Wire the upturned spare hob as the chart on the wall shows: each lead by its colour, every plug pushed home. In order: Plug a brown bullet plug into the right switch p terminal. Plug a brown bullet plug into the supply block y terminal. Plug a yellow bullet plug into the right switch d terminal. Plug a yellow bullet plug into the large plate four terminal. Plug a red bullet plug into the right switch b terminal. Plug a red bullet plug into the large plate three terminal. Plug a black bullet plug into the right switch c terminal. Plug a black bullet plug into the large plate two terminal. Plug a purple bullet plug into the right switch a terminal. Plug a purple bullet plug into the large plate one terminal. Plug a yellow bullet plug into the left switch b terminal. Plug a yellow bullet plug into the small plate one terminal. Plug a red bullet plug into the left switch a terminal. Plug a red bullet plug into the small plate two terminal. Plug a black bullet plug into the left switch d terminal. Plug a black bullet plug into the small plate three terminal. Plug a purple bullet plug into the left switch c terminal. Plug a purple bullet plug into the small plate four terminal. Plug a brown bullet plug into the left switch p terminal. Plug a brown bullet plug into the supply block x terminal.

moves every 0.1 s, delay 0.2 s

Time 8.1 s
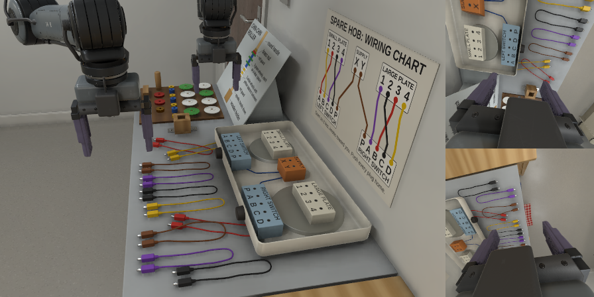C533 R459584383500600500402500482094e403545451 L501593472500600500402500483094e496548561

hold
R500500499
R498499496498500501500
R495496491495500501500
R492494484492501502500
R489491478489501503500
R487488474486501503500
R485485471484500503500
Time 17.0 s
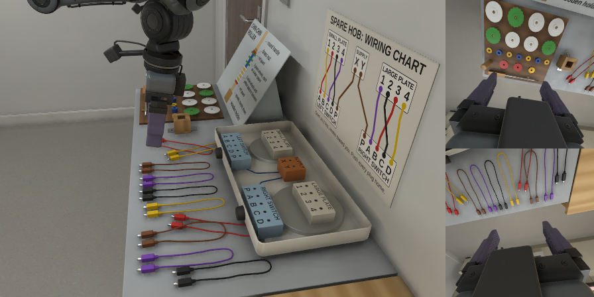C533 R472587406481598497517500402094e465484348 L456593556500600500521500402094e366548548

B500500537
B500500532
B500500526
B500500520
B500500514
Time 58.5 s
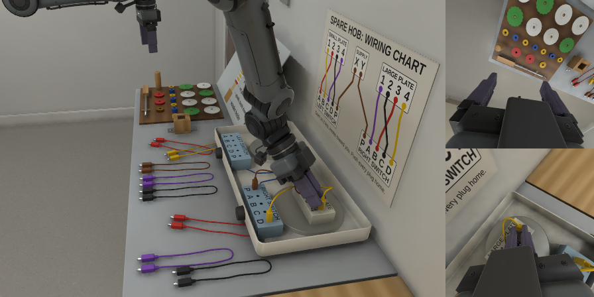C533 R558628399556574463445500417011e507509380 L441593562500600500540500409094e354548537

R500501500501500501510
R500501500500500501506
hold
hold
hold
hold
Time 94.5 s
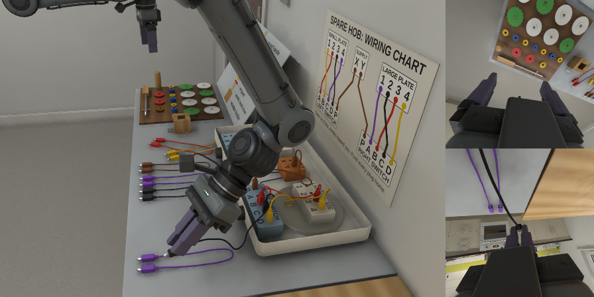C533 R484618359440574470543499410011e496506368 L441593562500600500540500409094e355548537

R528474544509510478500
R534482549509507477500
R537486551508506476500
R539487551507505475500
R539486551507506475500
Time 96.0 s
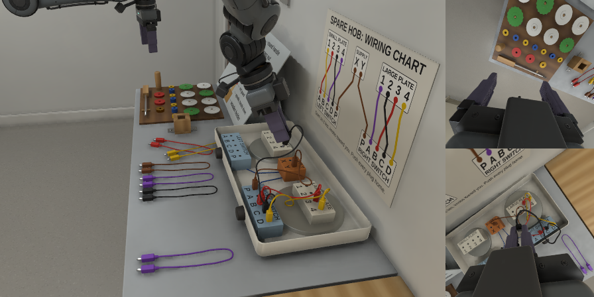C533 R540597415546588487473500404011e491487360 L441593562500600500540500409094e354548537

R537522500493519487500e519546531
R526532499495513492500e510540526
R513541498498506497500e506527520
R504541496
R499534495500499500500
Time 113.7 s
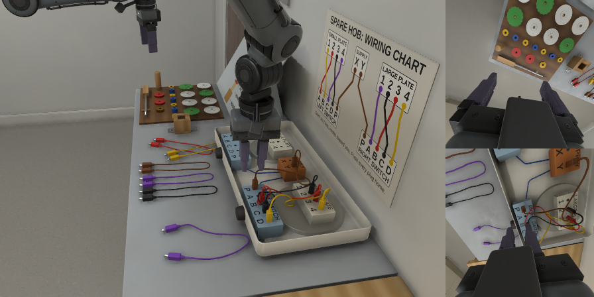C533 R523612409500600500599500515026e494490363 L441593562500600500540500409094e354548537

hold
hold
hold
R501506499500500499505
R502513498
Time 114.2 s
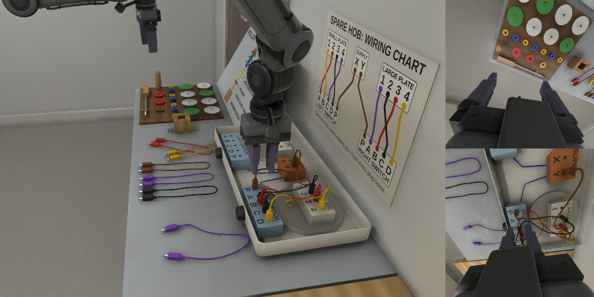C533 R527614410500600500598500521026e496493364 L441593562500600500540500409094e355548537

R501515500
R500514502
R499513503
R500513503
R500514502
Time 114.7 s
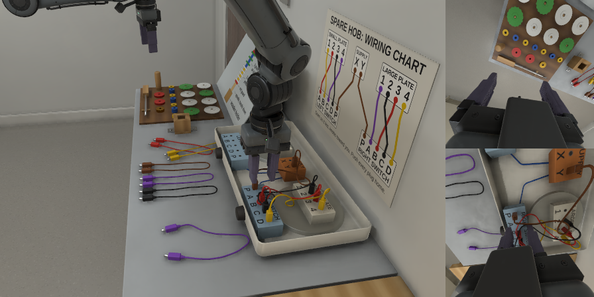C533 R527621410500600500598500521031e497497366 L441593562500600500540500409094e355548537

R499514500e505507506
R500513498
R502512496
R500511495
R500509496
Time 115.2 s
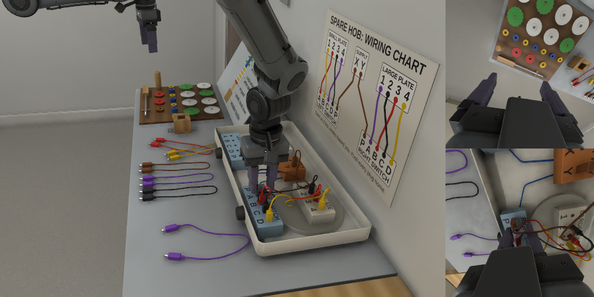C533 R528628410500600500598499521031e499501369 L441593562500600500540500409094e354548537

R501505498
R501502498
R501502498499501500500
hold
hold
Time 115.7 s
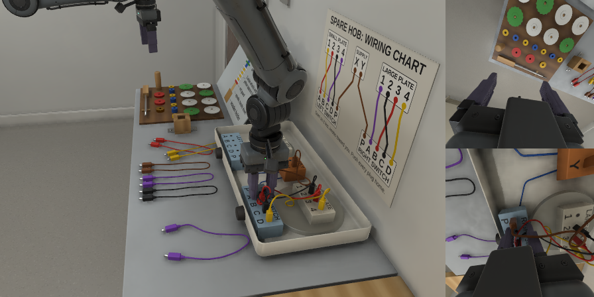C533 R528631409501600500598499521031e500503370 L441593562500600500540500409094e355548537

R500497498
R500492499500499501500
R500490501
R500489504
R498493506
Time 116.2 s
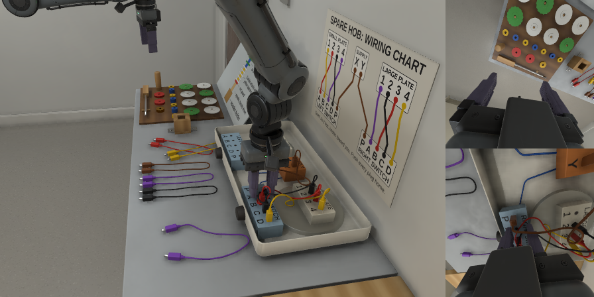C533 R528628408500600500598500521031e499502369 L441593562500600500540500409094e355548537

R498497507
R498499506
R500500502
hold
hold
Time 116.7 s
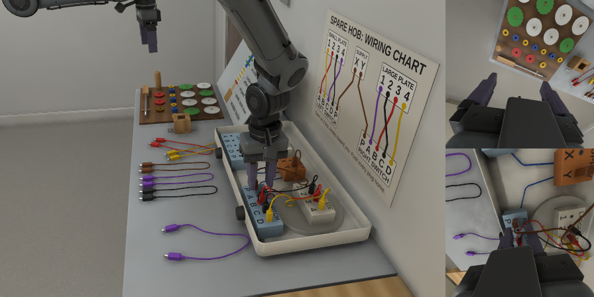C533 R527626411500600500598500521031e499501369 L441593562500600500540500409094e355548537

R499501503500501500500
R498502505
R498505504
R499508501
R500509500
R500506500
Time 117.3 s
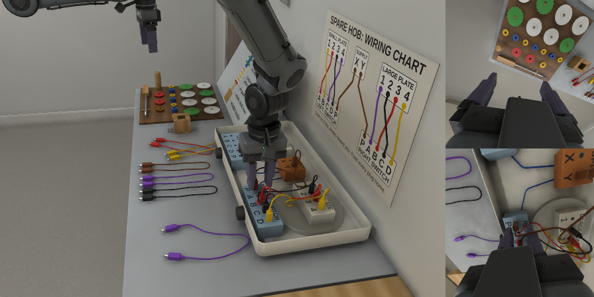C533 R526626413500600500598500520031e500502370 L441593562500600500540500409094e355548537

R501503499
R501501497
R502500495
R502500493
R502500493
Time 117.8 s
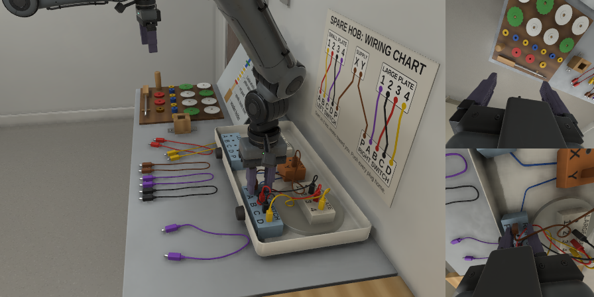C533 R527630412500600500598500520031e500504370 L441593562500600500540500409094e355548537

R502501494
R501503496
R500504499
R500503500
hold
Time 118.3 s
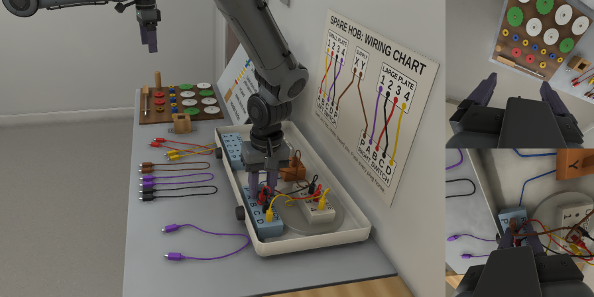C533 R528630409500600500598500520031e500503370 L441593562500600500540500409094e355548537

hold
hold
R499500500500500500469
hold
R500500500
hold
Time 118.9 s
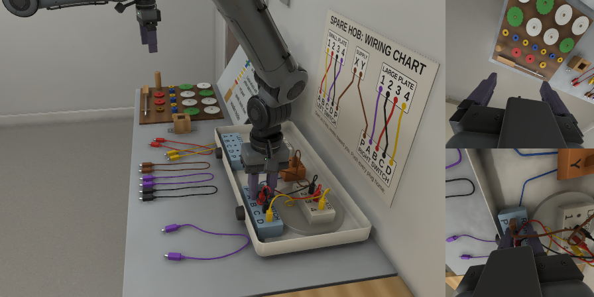C533 R527631409500600500598500520031e500503370 L441593562500600500540500409094e355548537

hold
hold
R500498500
R500492500
R500485499
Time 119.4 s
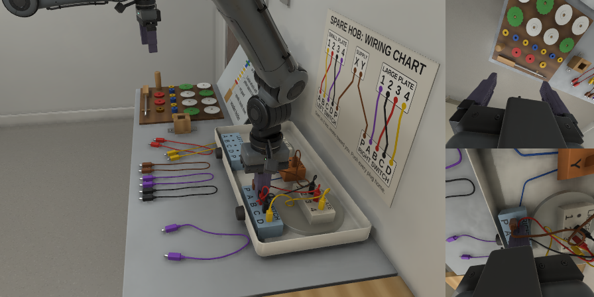C533 R527631409500600500598500520001e500503370 L441593562500600500540500409094e355548537

R501480499
R500478499
R500478498
R499478496
R499478495
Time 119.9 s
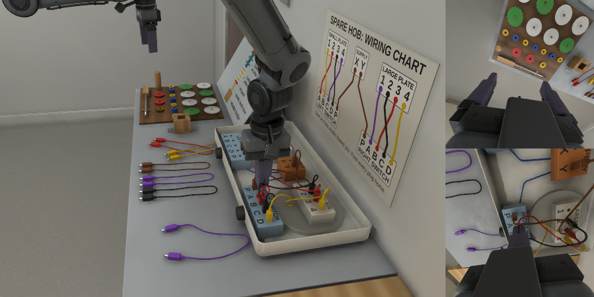C533 R527621409500600500598500520001e498498367 L441593562500600500540500409094e355548537

R499480493
R499483493
R499486493
R499492496
hold
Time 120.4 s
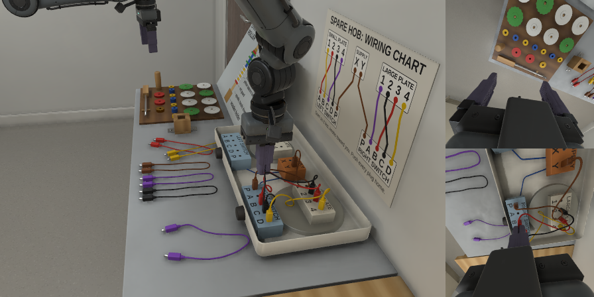C533 R527611405500600500598500520001e494490363 L441593562500600500540500409094e355548537

hold
hold
R511502499
R522505498
R527511498500499499500
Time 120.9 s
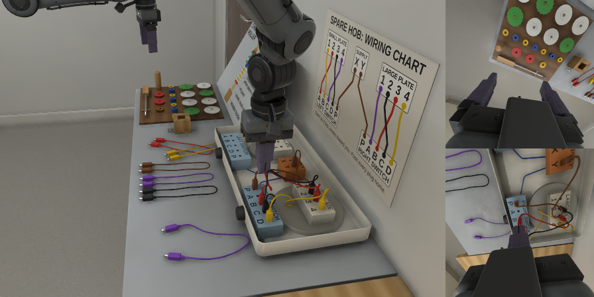C533 R527609404500600500598500520001e493489362 L441593562500600500540500409094e355548537

R525516498
R518517498
R511515499500500500516
R504510499
hold
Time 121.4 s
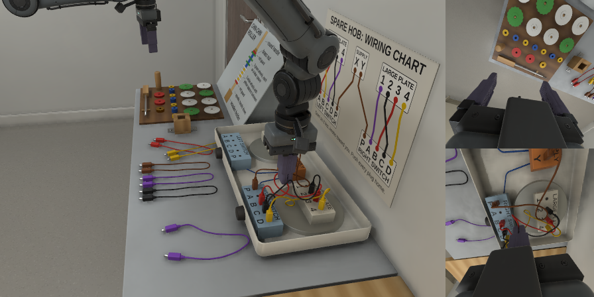C533 R539616404500600500598500521001e498495366 L441593562500600500540500409094e354548537

hold
hold
hold
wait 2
R500488500
R498476500500502500500
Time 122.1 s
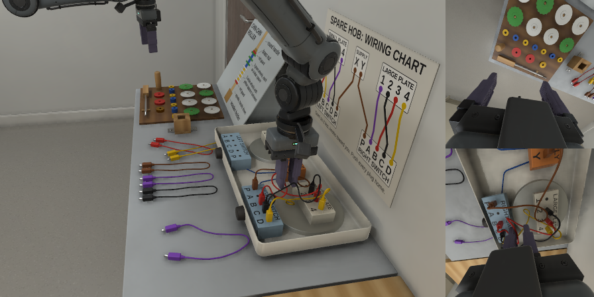C533 R540618403500600500598500521017e499497368 L441593562500600500540500409094e355548537

R489469499500508500500
R477470498500516500500
R465481497498524500500
R457493496496529501500
R454500496491529503500
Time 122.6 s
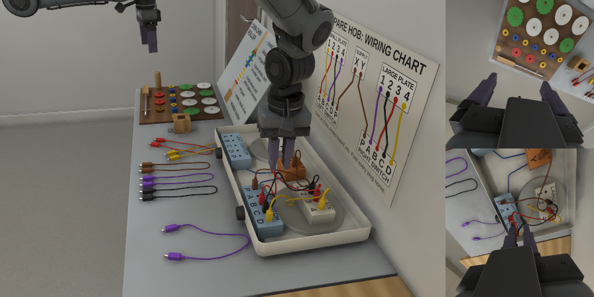C533 R533605402501600499600499503017e494489362 L441593562500600500540500409094e355548537

R456502494485528505500
R457503494483527507500
R457504494483527509500e517522515
R458509494484527511500
R461515495485527512500
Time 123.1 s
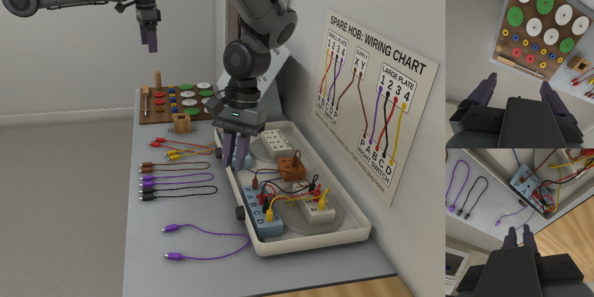C533 R508605400488597479587500451017e494489362 L441593562500600500540500409094e355548537

R464523496486527514500
R471529498488526516500e516533525
R477533499490525517500e517532529
R482533499491522516500e517531533
R486532499493513513500e516528535
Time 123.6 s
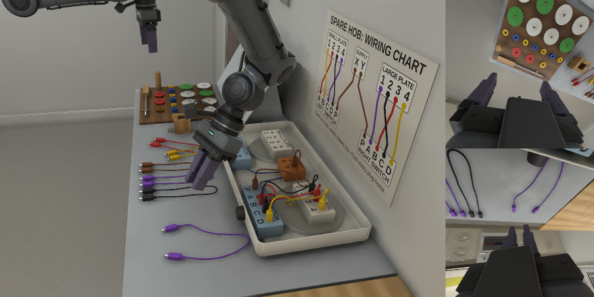C533 R489617397450581471552501414017e502505373 L441593562500600500540500409094e354548537

R489529499496504509500e514523534
R492523498e509515524
R495517498
R498509498
R499503499
